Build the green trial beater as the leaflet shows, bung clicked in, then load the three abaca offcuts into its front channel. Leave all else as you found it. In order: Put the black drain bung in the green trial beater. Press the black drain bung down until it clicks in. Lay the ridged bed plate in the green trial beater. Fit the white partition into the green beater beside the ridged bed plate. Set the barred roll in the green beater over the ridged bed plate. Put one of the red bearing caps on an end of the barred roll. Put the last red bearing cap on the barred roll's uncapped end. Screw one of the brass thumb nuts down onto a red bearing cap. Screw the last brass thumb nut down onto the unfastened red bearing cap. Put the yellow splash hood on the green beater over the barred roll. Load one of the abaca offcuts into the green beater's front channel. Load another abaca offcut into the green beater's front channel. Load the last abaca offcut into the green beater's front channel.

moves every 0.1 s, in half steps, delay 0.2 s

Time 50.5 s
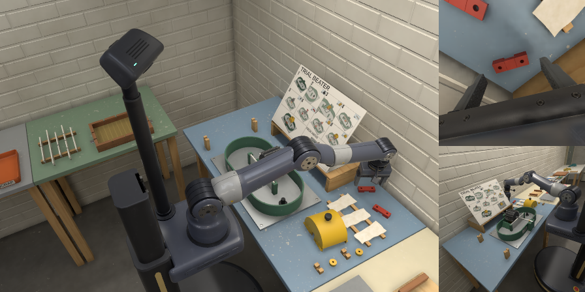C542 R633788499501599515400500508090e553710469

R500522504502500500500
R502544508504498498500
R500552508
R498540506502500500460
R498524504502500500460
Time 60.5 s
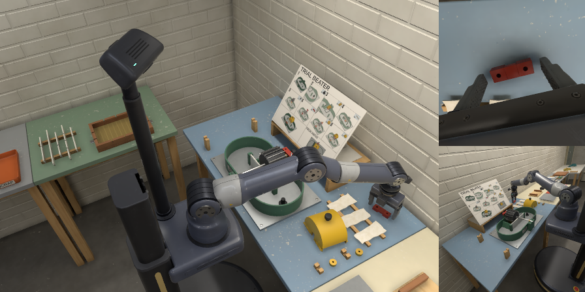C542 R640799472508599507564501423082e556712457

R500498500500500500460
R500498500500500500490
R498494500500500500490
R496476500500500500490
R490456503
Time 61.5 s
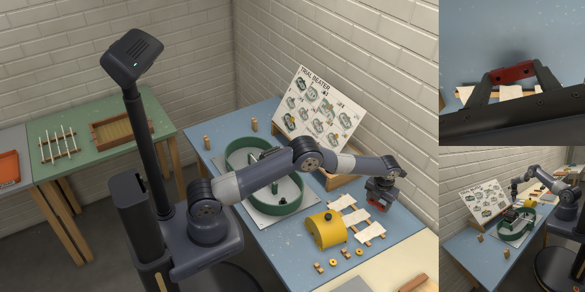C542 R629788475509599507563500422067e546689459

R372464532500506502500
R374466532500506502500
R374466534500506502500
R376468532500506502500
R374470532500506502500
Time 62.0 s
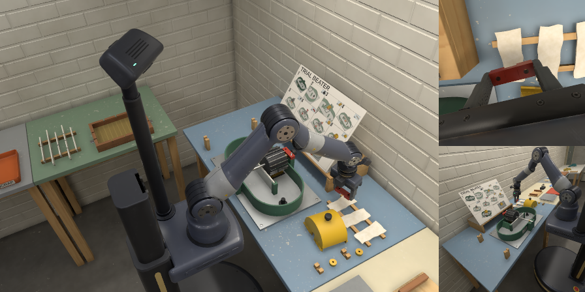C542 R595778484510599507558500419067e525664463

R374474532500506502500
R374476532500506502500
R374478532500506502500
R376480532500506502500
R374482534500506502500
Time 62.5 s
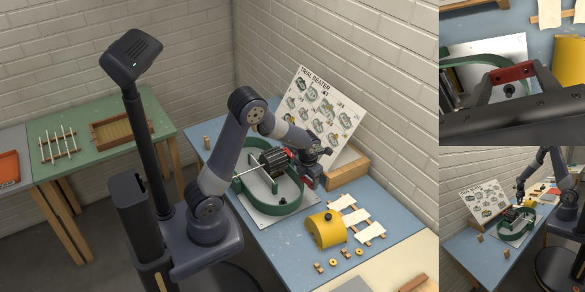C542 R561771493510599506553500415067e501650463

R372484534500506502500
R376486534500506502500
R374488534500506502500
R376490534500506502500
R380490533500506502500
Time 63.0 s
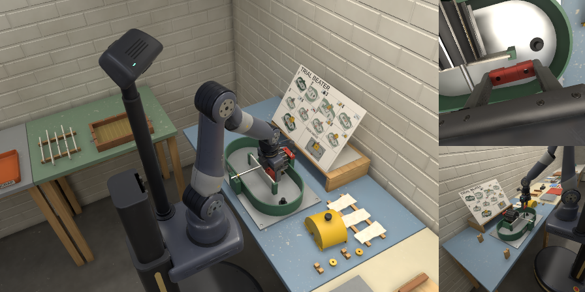C542 R526766502510599505548500412067e480644459

R399494526500506502500
R417500521
R439506518500502502500
R459512513
R478510507
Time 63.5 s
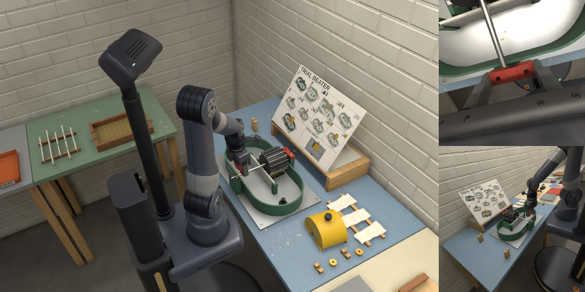C542 R499765509510599505544500410067e472643456

R494504502
hold
hold
hold
hold
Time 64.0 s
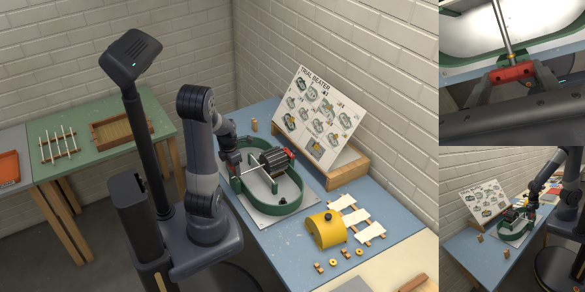C542 R495767510509599505543500410067e472643457

hold
R502500500
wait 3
R502502496
R502506496502502500500
R500508496
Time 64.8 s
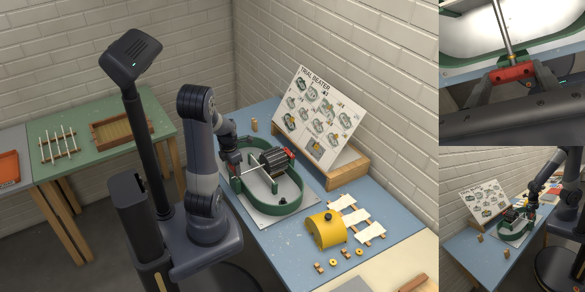C542 R495767510509599505543500410067e472643458

R500510496500502502500
R500510496
R500510498
R500510498
R500510498
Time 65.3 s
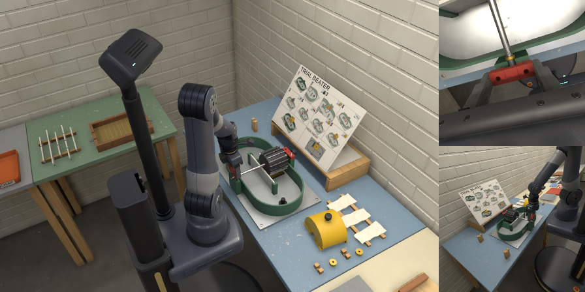C542 R495770510509599505542501409067e473644460

R500510498
R500510498
R500510500
R500510500
R500510498
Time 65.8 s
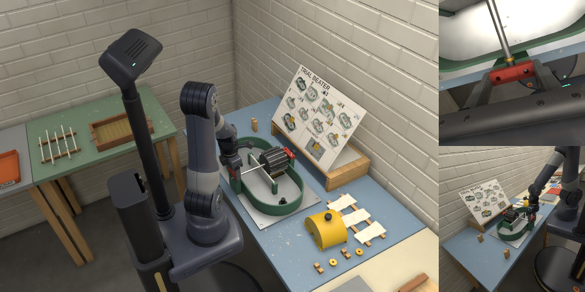C542 R495773510509599505542501409067e474644463

R500510498
R500510498
R500510498
R500510498
R500508498
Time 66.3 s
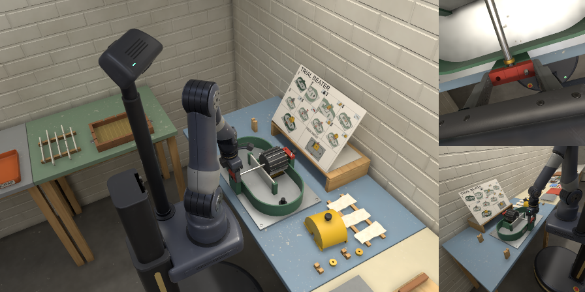C542 R495776510509599505542501409067e475645467

hold
hold
R500500498
hold
hold
hold
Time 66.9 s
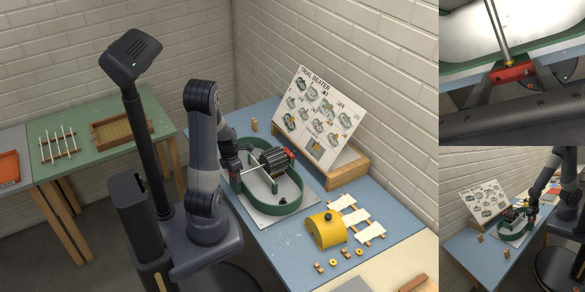C542 R495777510509599505542501409067e476645467

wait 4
R500500498500500500511
hold
hold
hold
R500494500
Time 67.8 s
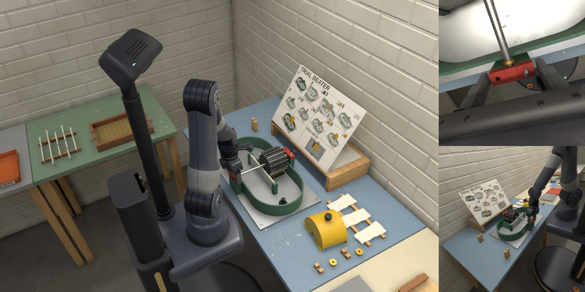C542 R495777510509599505542501409078e476645467

R500474498
R502452492
R522442465500496500500
R546448435500492502470
R565476412498482502500
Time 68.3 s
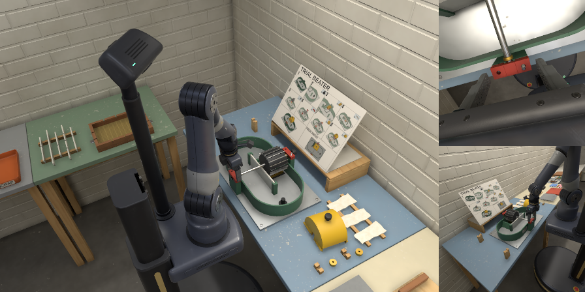C542 R496768507509599505543501410078e472643456

R574508401496474502500
R578522397496472502500
R578526395496474502500
R576528395496476502500
R576528397496478502500
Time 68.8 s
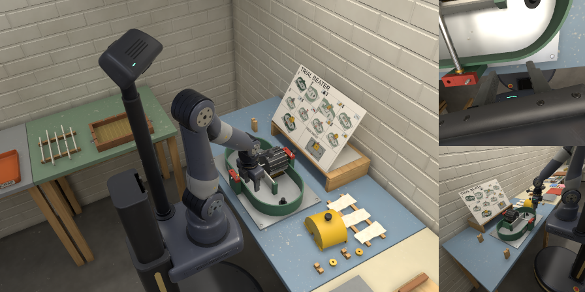C542 R516769481505600506561501421048e472643449

R578526395496476500500
R578526395496476500500
R578528397496474500500
R580530397496472502500
R582528401494472502500
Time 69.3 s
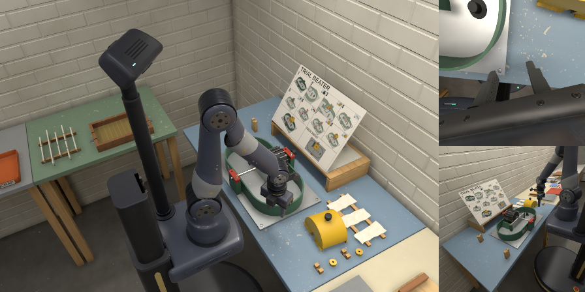C542 R537776454502600505578501437048e491646447

R588530400494472500500
R590530408496476500500
R593530414496480500500
R597530424496482500500
R596532434496482500500
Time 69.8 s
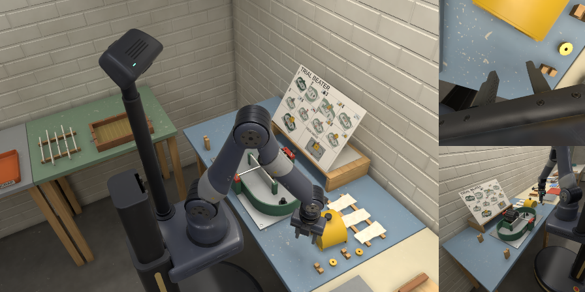C542 R561783429500600502590501457048e514655437

R571530455498486500500
R544526473498492498500
R521516487
R506506498
hold
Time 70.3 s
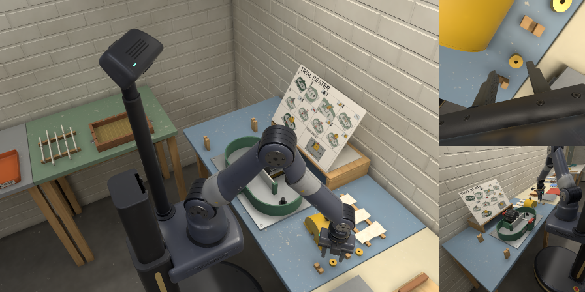C542 R577790417500600500594500466048e527666431

hold
hold
hold
R498498500
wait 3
R502518502
R506538502500498502500
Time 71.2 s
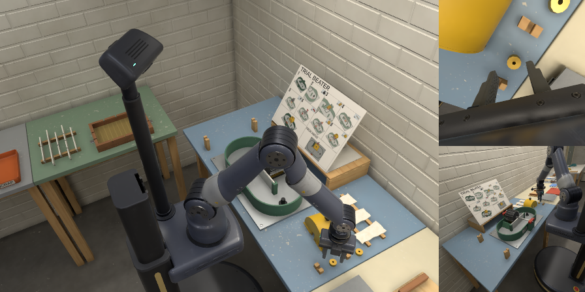C542 R577790418500600500594500466048e527666431

R506544502
R502536500500500500460
R500520500500500498460
R498506500500500498460
R498498500500500500466
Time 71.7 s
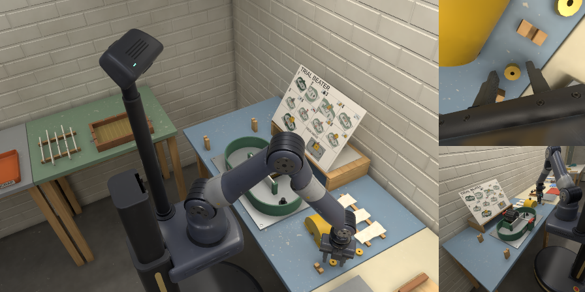C542 R579799418499600500594501467038e533671430

hold
hold
R498496500
R498478500
R494458500500498500500
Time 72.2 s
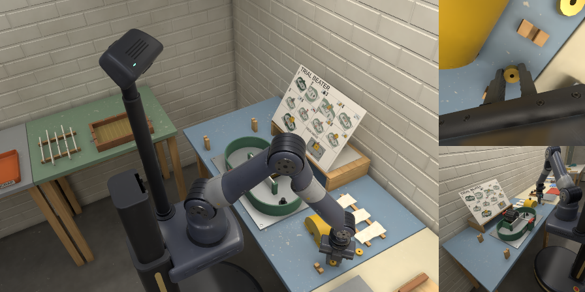C542 R579799418499600500594501467023e532671430

R468454506500482500500
R437462514502464500500
R408470528502448500500
R388472541500436500500
R387474559500440500500
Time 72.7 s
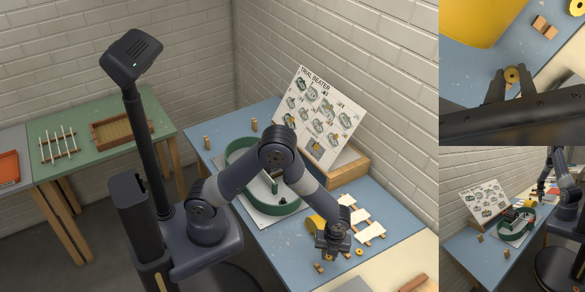C542 R569790420500600500599500485023e521661432

R398474572500444502500
R415474575500432502500
R426474575502418502500
R431474582502412500500
R432472594502412500500
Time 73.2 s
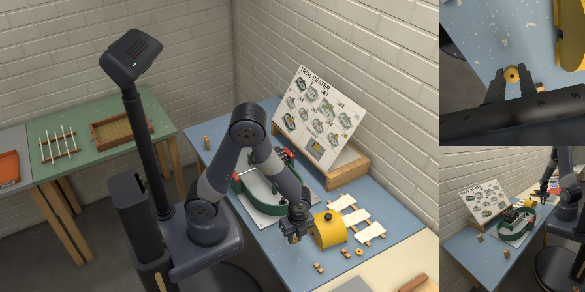C542 R542783437500600499589501546023e502649443

R432472600502416502500
R432470604502422502500
R433470608502424500500
R431470609502424500500
R433470610502424502500
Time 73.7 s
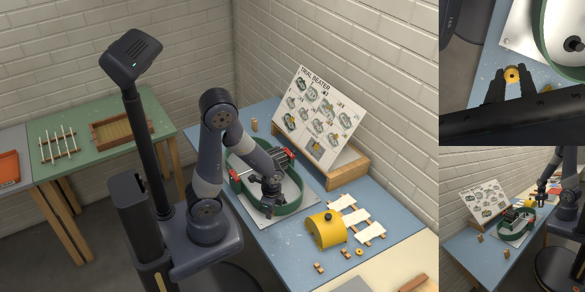C542 R523775464500600499530501596023e481644451

R435470610502422502500
R438472604502420502500
R445476590502422504500
R456482573502438504500
R465488556502458502500
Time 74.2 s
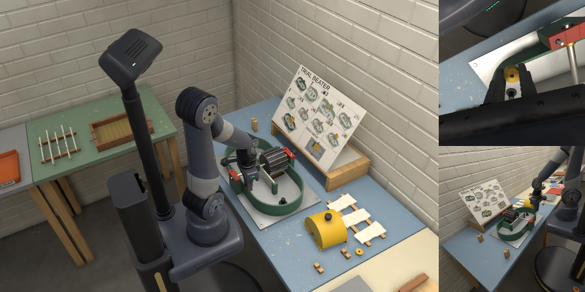C542 R505768492501600500457501590023e472643452

R475500542502480502500
R480506535
R489506521500500500500
hold
hold
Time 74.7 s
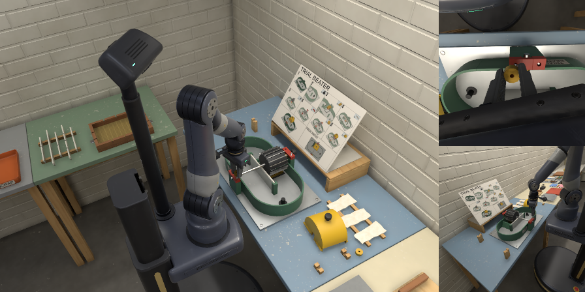C542 R496767505499600500435499576023e473643457

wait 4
R502500498
hold
hold
R502498500
hold
R500504498
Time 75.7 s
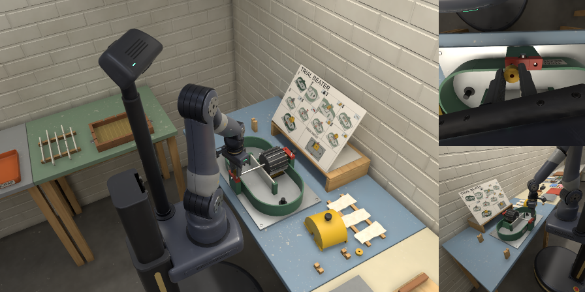C542 R497767505500600500435499576023e473643457

R500510498
R502510498
R502510498
R500512498
R500512500
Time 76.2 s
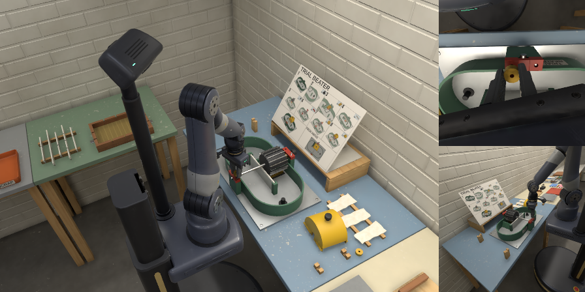C542 R497769505500600500435499576023e475644459

R500510500
R500510498
R500510498
hold
R500498500
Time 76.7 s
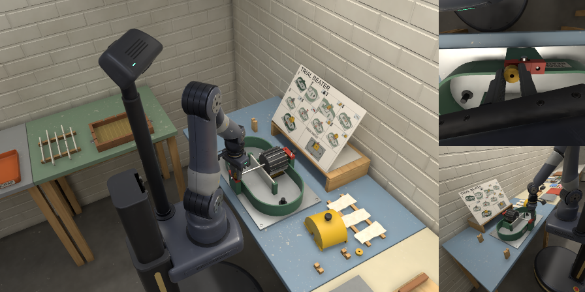C542 R497772505500600500435500576023e476644462

hold
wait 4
R500500500502550500500
R500500500502598500500
R500498500502614500500
R500498498500614500500
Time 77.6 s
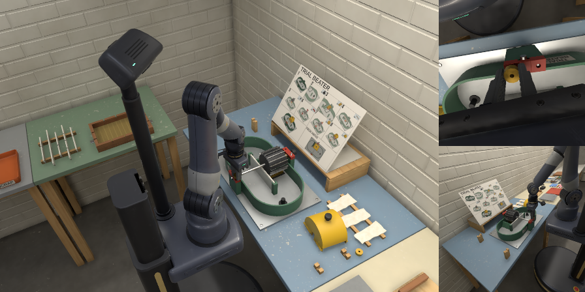C542 R497772505500600500466500594023e476644462

R500498498500614500500
R500498498502614500500
R500498498500616500500
R500498498500616500500
R500498498500614500500
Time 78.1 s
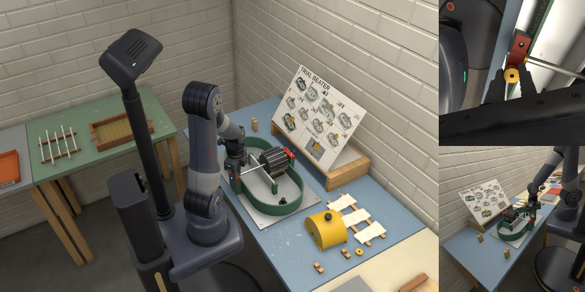C542 R497773505500600500567500574023e476644462

R500498498500616500500
R500498496500614500500
R500498496500614500500
R500498496500616500500
R498498496500616500500
